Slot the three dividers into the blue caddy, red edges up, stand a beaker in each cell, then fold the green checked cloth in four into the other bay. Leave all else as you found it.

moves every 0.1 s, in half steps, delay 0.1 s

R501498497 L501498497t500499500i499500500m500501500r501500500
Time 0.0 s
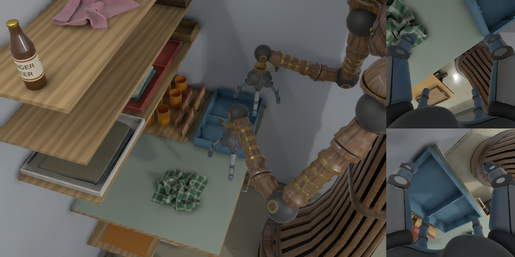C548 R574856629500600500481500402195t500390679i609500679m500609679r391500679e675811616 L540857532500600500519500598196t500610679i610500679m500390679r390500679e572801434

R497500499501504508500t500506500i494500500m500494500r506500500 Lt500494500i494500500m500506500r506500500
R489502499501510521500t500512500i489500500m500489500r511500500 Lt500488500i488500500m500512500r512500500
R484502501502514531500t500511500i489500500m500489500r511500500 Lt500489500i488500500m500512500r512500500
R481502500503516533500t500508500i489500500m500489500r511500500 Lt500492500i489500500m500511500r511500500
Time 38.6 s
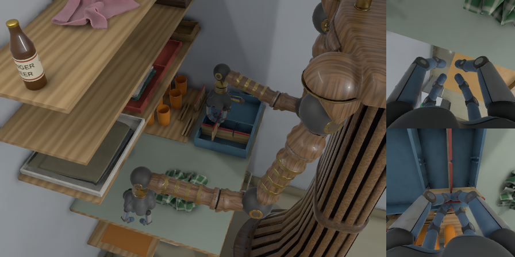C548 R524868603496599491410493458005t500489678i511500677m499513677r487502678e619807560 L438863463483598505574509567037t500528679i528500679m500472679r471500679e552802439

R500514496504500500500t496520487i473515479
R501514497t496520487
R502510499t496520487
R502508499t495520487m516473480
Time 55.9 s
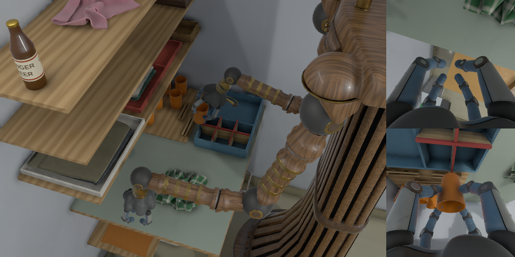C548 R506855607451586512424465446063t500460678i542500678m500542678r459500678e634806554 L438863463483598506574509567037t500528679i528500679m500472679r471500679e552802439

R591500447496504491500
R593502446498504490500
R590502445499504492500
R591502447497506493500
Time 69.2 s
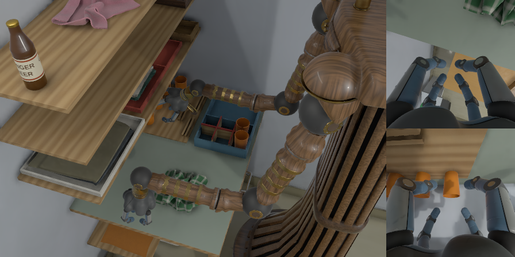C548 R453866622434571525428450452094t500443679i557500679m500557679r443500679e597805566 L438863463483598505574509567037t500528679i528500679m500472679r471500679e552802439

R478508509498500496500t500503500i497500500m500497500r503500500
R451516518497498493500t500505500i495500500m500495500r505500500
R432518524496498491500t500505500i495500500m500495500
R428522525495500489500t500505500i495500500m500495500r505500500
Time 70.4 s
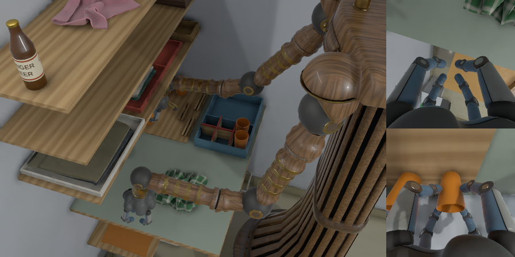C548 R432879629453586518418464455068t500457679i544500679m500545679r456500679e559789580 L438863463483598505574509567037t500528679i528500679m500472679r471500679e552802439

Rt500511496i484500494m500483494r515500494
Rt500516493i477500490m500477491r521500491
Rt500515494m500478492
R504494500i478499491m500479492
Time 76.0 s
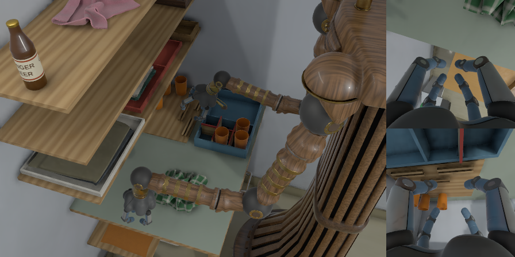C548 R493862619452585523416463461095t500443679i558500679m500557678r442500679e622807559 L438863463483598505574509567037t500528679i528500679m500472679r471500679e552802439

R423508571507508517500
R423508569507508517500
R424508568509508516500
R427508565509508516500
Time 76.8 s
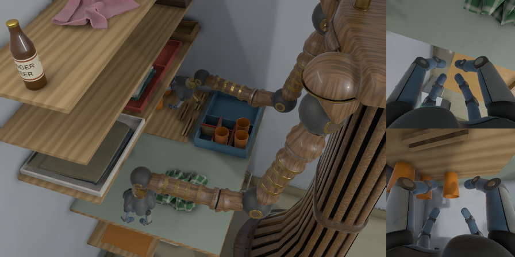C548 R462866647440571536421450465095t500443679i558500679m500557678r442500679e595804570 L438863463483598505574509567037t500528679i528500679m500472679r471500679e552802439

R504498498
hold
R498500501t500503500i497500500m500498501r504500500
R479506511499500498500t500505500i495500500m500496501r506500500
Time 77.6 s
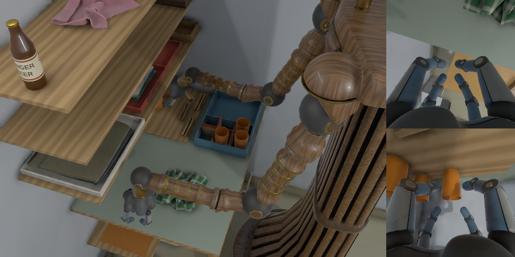C548 R450870654443575534418453466083t500449679i552500679m500552679r449500679e582800576 L438863463483598505574509567037t500528679i528500679m500472679r471500679e552802439

R449526530490500482500t500505500i495500500m500495500r506500500
R473528518488500481500t500505500i495500500m500495500r506500500
R491526504488500481500t500505500i495500500m500495500r506500500
R502516499493500488500t500505500i499500500m500499500r501500500
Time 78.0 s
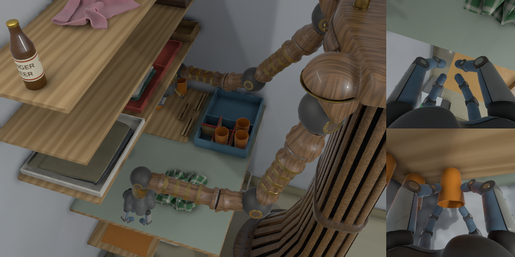C548 R441877659453584528413461470072t500456679i546500679m500547679r455500680e562789587 L438863463483598505574509567037t500528679i528500679m500472679r471500679e552802439

R504504498498502494500t500504499i493500498m500491497r509500497
Rt500509496i484500494m500483493r517500493
R502496499500500500500t500513494i477500491m500475490r523501490
Rm500478492r521501492
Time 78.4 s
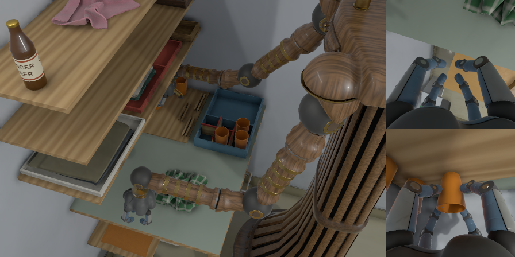C548 R441879659457586526411464471066t500458678i544500678m500544678r459499678e557785589 L438863463483598505574509567037t500528679i528500679m500472679r471500679e552802439

Ri479500492r519502493
hold
R505494496501500502500
R517480489505500507500m500480493
R532466483508500514500
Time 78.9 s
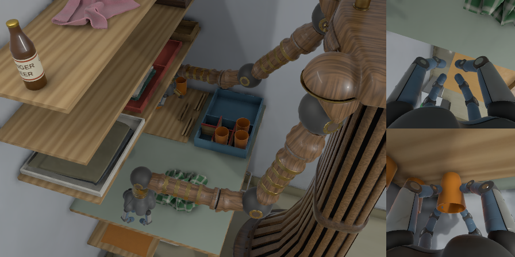C548 R441879659456586526411464471065t500459678i543500678m500543678r460499678e558786589 L438863463483598505574509567037t500528679i528500679m500472679r471500679e552802439

R551460470509500516500
R566458460508500514500
R576460453506500510500
R582464453
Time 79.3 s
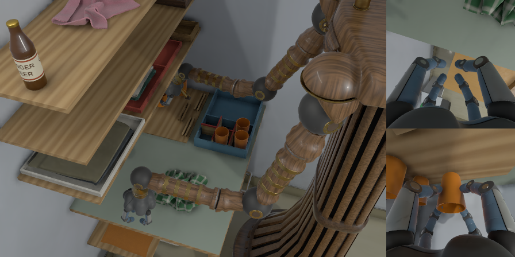C548 R451870653449580531415457469065t500459678i543500678m500543678r460499678e577798578 L438863463483598505574509567037t500528679i528500679m500472679r471500679e552802439

R584470452500498500500
R587476453499494498500
R589480454498492494500
R592482455497492493500
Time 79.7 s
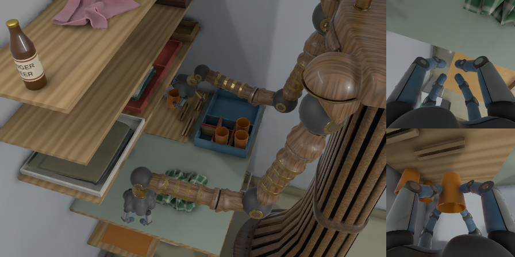C548 R469863643447579531416457467065t500459678i543500678m500543678r460499678e598805569 L438863463483598505574509567037t500528679i528500679m500472679r471500679e552802439

R589482454497492493500
R591484454497492493500
R592484455495492493500
R592484455495492493500r518503493
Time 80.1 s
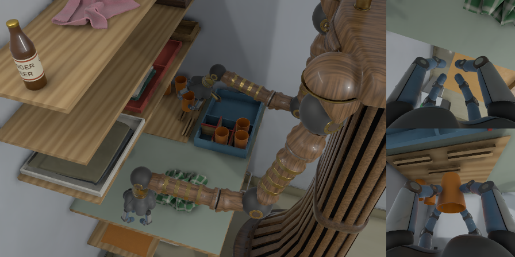C548 R486860634449582527416460463065t500459678i543500678m500543678r460499678e615807562 L438863463483598505574509567037t500528679i528500679m500472679r471500679e552802439

R592484455497492493500
R592486455497492493500
R592492455497492493500
R593498453495492493500
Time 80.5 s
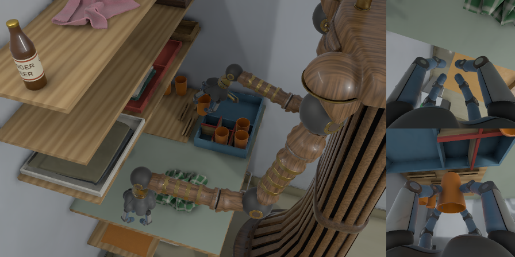C548 R509856622452585522417464459065t500459678i543500678m500543678r460499678e633806555 L438863463483598506574509567037t500528679i528500679m500472679r471500679e552802439

R591502454495492493500
R592504455497492493500
R579504461497494493500
R559502471498496494500
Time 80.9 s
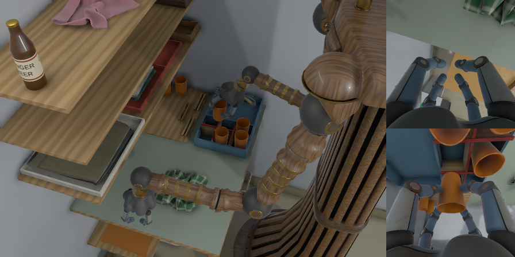C548 R529856612455588517417467455065t500459678i543500678m500543678r460499678e650802548 L438863463483598506574509567037t500528679i528500679m500472679r471500679e551802439

R536500483498496496500
R517500493
hold
hold
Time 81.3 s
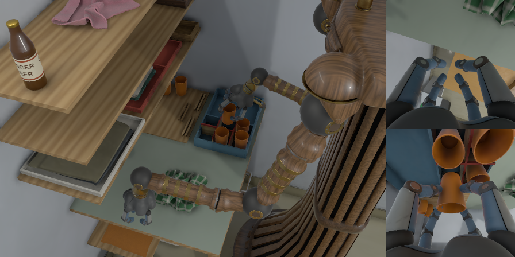C548 R538856608457589515418469453065t500459678i543500678m500543678r460499678e658799545 L438863463483598506574509567037t500528679i528500679m500472679r471500679e551802439

hold
R503530503497500497500i478500491r518503493
R502560506496500495500
R500566504496500491500
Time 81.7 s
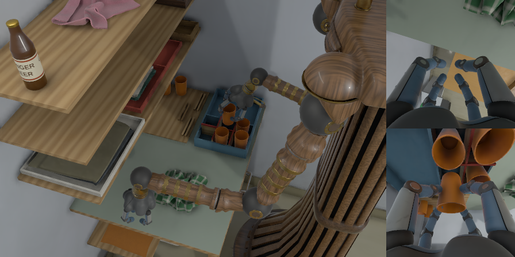C548 R538857608458589515418469453065t500459678i543500678m500543678r460499678e657799545 L438863463483598505574509567037t500528679i528500679m500472679r471500679e551802439

R500558504495500487500
R498550505496500484500
R499540503496500484500
R500522500
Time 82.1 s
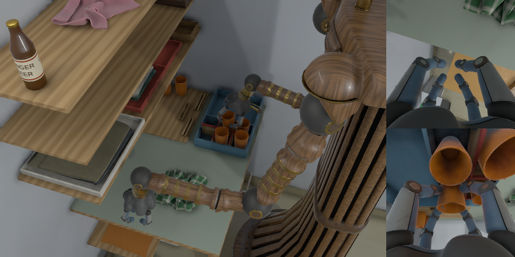C548 R537873609467594511415475454065t500459678i543500678m500543678r460499678e651802549 L438863463483598505574509567037t500528679i528500679m500472679r471500679e551802439

hold
hold
hold
R500494500t500510496i483500494m500485496r513503496
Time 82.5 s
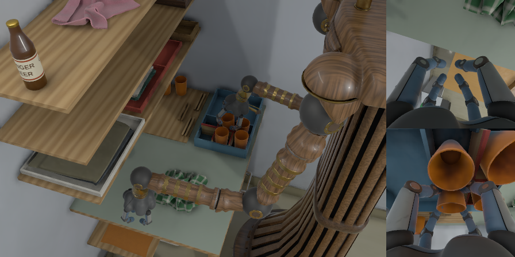C548 R537876609470595510414477454065t500459678i543500678m500544678r460499678e648802550 L438863463483598505574509567037t500528679i528500679m500472679r471500679e552802439

R500486500t500503499i494500498m500495499r505501499
R502460499t500499500i501500500m500501500r499500500e493500494
R502436499t500498500i501500500
R493424509504500498500t500498500i501500500m500501500r499500500
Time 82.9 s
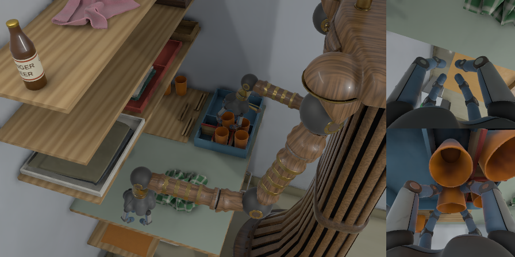C548 R537872609470595510414477454068t500458678i545500678m500545678r459499678e648802549 L438863463483598505574509567037t500528679i528500679m500472679r471500679e551802439

R479430522507498497500t500498500i502500500m500501500r498500500
R452460541517496493500t500494500i505500500m500505500r493500500
R428494562524496490500t500488500i511500500m500512500r487500500
R419510570528496489500t500489500m500510500r487501500
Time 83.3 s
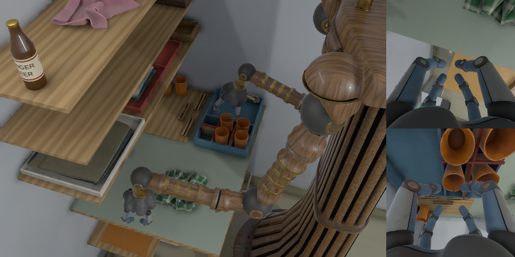C548 R532858614472595516414483452073t500454678i547500679m500547678r456499678e642804552 L438863463483598506574509567037t500528679i528500679m500472679r471500679e551802439

R420512572528496489500
R421512572528496490500i503500500
R421510570530494490500
R423510569530494490500
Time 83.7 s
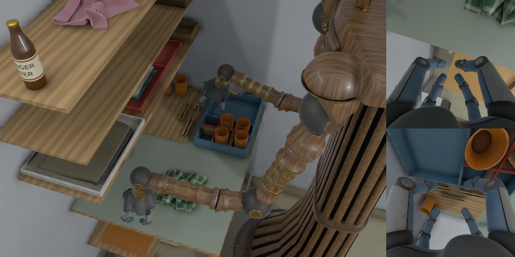C548 R514861631479592534415500447094t500443678i557500679m500557678r443500678e621807560 L437863463483598505574509567037t500528679i528500679m500472679r471500679e552802439

R421510570531496491500
R421512570529494492500
R421512570528494490500
R423512571530494490500
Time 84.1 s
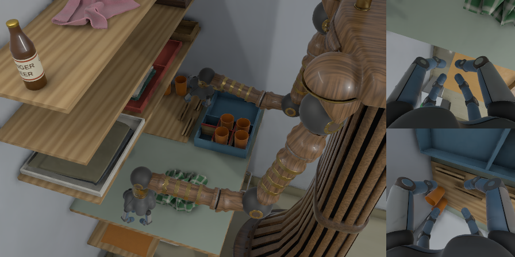C548 R499864645484585550418517446094t500443678i557500679m500557678r443500678e602806566 L438863463483598505574509567037t500528679i528500679m500472679r471500679e552802439

R426510567529494492500
R440508553524496495500
R458504535516496496500
R481502517508498499500
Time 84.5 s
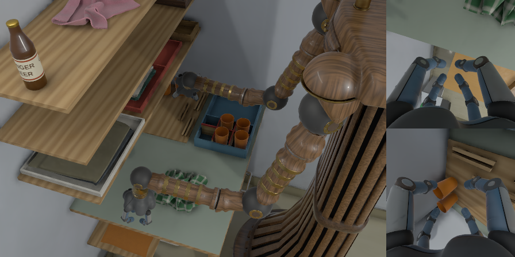C548 R480866663489573567422536448094t500443678i557500679m500557678r443500678e583801572 L438863463483598505574509567037t500528679i528500679m500472679r471500679e552802439

hold
R503498501
hold
hold
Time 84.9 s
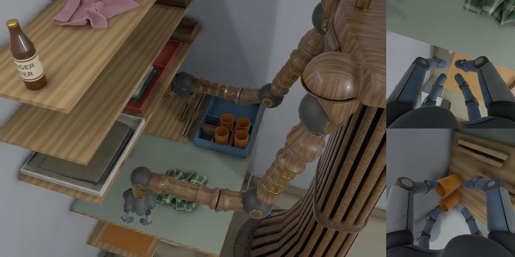C548 R478867665489571570423538449094t500443678i557500679m500557678r443500678e580800573 L438863463483598505574509567037t500528679i528500679m500472679r471500679e552802439

R502500499
R502500499
R502500499
hold
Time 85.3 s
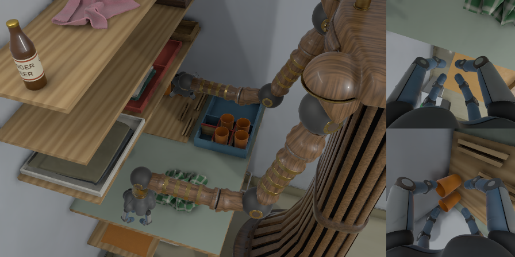C548 R478867665489571570423538449094t500443678i557500679m500557678r443500678e580800573 L438863463483598505574509567037t500528679i528500679m500472679r471500679e552802439

hold
R497506525497500499500t500501500i498500500m500498500r502500500
R493514551493500499500t500504500i495500500m500496500r504500500
R490516569488500498500
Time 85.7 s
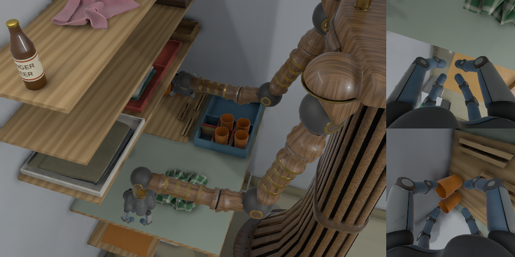C548 R477868669489572569423538449093t500444678i556500679m500556678r444500678e578799574 L438863463483598506574509567037t500528679i528500679m500472679r471500679e552802439

R488520576486498497500t500504500i496500500m500496500r504500500
R489524572484498498500t500503501i496500501m500496501r504500501
R491528558480500498500t500503501i496500501m500496501r504500501
R497528534477500497500t500504500i495500500m500496500r504500500
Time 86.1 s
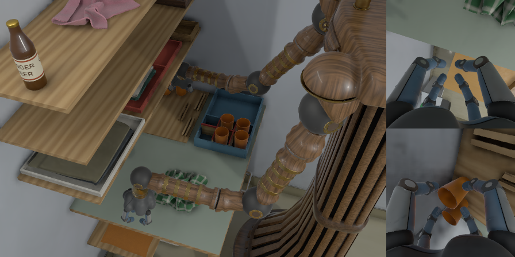C548 R474873683491578562424535445084t500448678i552500679m500552679r448500678e567792584 L438863463483598505574509567037t500528679i528500679m500472679r471500679e552802439

R500526511478500498500t500505500i494500500m500494500r505500500
R502516499485500500500t500505500i494500500m500494500r505500500
R501502497t500505500i494500500m500495500r505500500
Rt500505500i499500500m500494500r501500500
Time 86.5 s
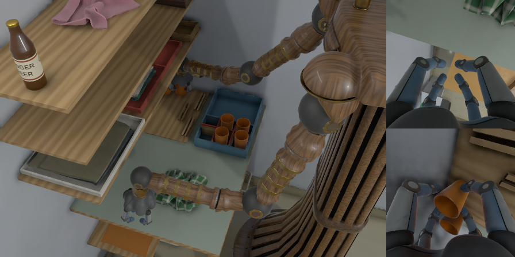C548 R474880687492587550425527440071t500455679i545500679m500545679r453500679e559785593 L438863463483598505574509567037t500528679i528500679m500472679r471500679e552802439

Rt500505500i500500499m500499500
Rt500505500
Rt500502499i494500498m500495498r505500498
Rt500504498i488500497m500488496r511500497
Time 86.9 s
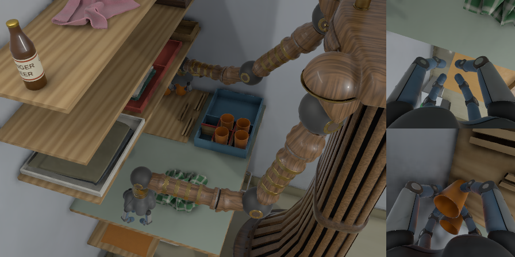C548 R474880687492587549425527440066t500459679i545500679m500545680r453500679e559785593 L438863463483598505574509567037t500528679i528500679m500472679r471500679e552802439

R502496495t500507496i484500495m500483494r515500495
R498492479t500508497
R495490461i486502495
R490490446r511501497
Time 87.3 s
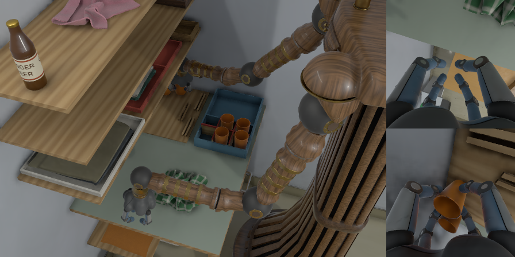C548 R473879684492587549425527440062t500460678i542499678m500542679r457500678e560786592 L438863463483598505574509567037t500528679i528500679m500472679r471500679e552802439

R490494439i486503496
R487496436
R489500437
R489500442
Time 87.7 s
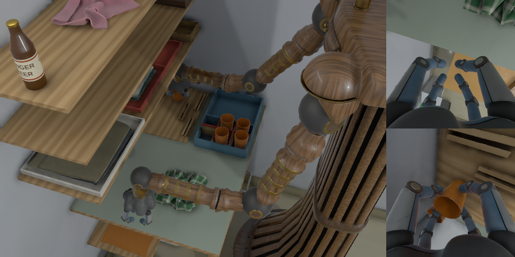C548 R470878671492586550425527440062t500460678i542499679m499542679r457500678e562790585 L438863463483598505574509567037t500528679i528500679m500472679r471500679e552802439

R490502446
R492502456m502485495
R494504466
R499504481
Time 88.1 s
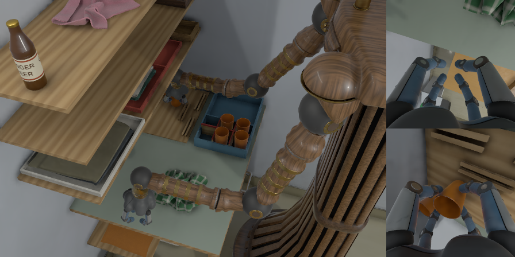C548 R468879661492586550425527440062t500460678i542499679m499542679r457500678e564792580 L438863463483598505574509567037t500528679i528500679m500472679r471500679e552802439

hold
hold
hold
Ri486504495m503485495
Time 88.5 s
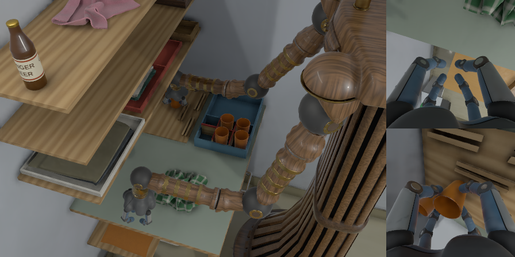C548 R467880659492587549425527440062t500460678i542499679m500542679r457500678e564792579 L438863463483598505574509567037t500528679i528500679m500472679r471500679e552802439

R502496499
R502494499
hold
hold
hold
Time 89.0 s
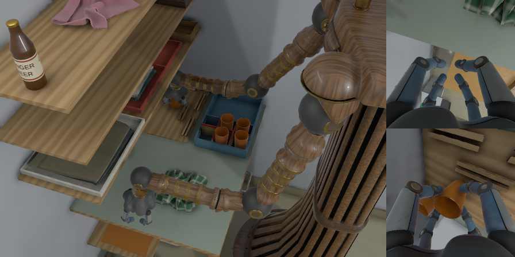C548 R467879659492587549425527440062t500461678i542499679m500542679r457500678e564792579 L438863463483598505574509567037t500528679i528500679m500472679r471500679e552802439

Rt500503499i493502498m502492498r505500499
Rt500499500i499500500m500499500r501500500
R502496499i501500500m500501500r499500500
Rt500498500i501500500m500501500r498500500
Rt500498500i502500500m500502500r498500500
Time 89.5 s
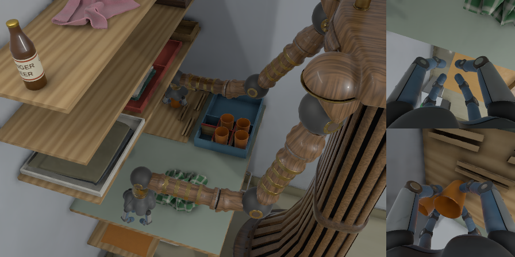C548 R467879659492587549425527440065t500459678i544499679m500544679r456500679e564792579 L438863463483598505574509567037t500528679i528500679m500472679r471500679e552802439

Rt500497500i503500500m500502500r497500500
Rt500491500i508501499m500508499r492500500
Rt500489500i510501499m500510499r490500500
Rt500491501
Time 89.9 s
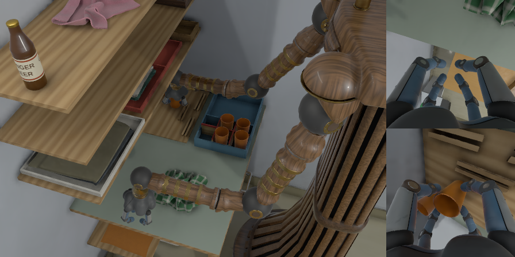C548 R467879659492587549425527440073t500455678i547499679m500547679r452500679e564792579 L438863463483598505574509567037t500528679i528500679m500472679r471500679e552802439

Ri504500500m500504500r495500500
Rr498500500
Rt500499500r501500500
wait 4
R502496499
hold
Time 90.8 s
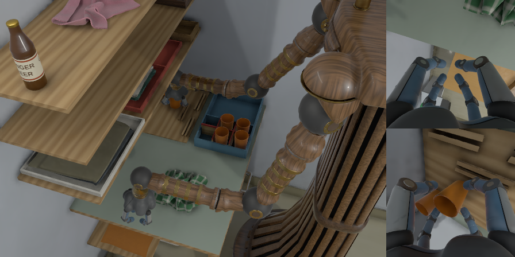C548 R467879659492587549425527440090t500445679i555500679m500555679r445500679e564792579 L438863463483598505574509567037t500528679i528500679m500472679r471500679e552802439

R504494500499500503500
R504492500493502509500
R505490502487504516500
R505488502483506522500
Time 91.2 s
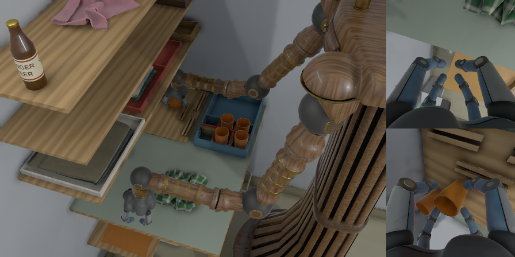C548 R468878659491587548424525440090t500445679i555500679m500555679r445500679e566793579 L438863463483598505574509567037t500528679i528500679m500472679r471500679e552802439

R505488502481508527500
R506486504481508527500
R506486504481508527500
R504486505482508529500
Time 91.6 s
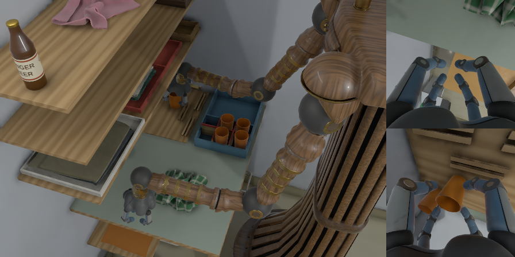C548 R468876659478590538418504443090t500445679i555500679m500555679r445500679e573796578 L438863463483598505574509567037t500528679i528500679m500472679r471500679e552802439

R508488503479508528500
R505488502479506528500
R506490504483506527500
R506490504486506523500
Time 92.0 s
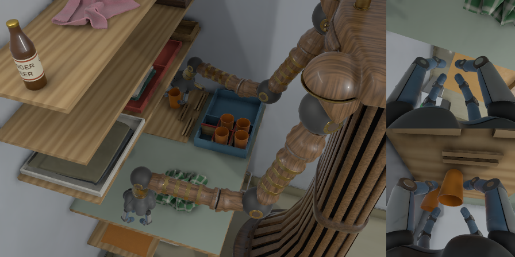C548 R468873659459588525417475450090t500445679i555500679m500555679r445500679e579799578 L438863463483598505574509567037t500528679i528500679m500472679r471500679e552802439

R504492500489504515500
hold
R502496499499500503500
hold
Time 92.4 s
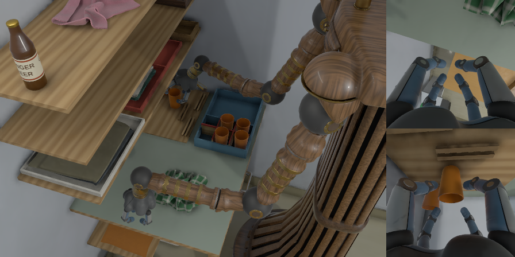C548 R468872660450584520419462455090t500445679i555500679m500555679r445500679e582800578 L438863463483598505574509567037t500528679i528500679m500472679r471500679e552802439

R502498499
hold
hold
R501500497
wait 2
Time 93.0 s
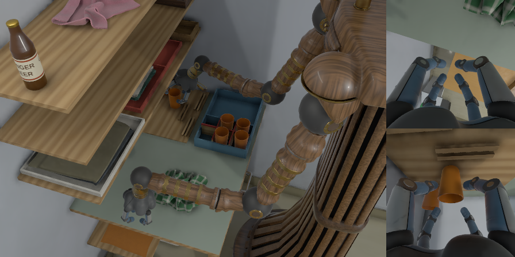C548 R468872660449584520419461455090t500445679i555500679m500555679r445500679e583800578 L438863463483598505574509567037t500528679i528500679m500472679r471500679e552802439

hold
R498506501498500494500t500505500i495500500m500495500r505500500
R494514502495500489500
R493518503495500487500t500505500i495500500r505500500
R495518504495500487500t500505500i495500500m500495500r505500500
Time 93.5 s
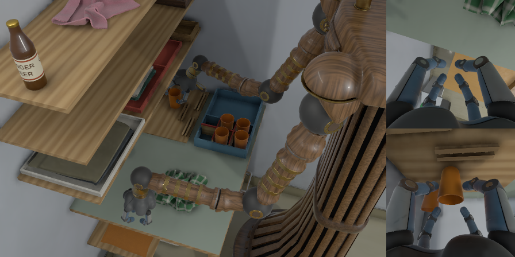C548 R467874660452586518418464456083t500449679i551500679m500551679r448500679e579799579 L438863463483598505574509567037t500528679i528500679m500472679r471500679e552802439

R497512503495500489500t500505500i495500500r505500500
R498508501496500491500t500505500i495500500m500496500r505500500
Rt500505500i495500500m500495500r505500500
Rt500505500i495500500r505500500
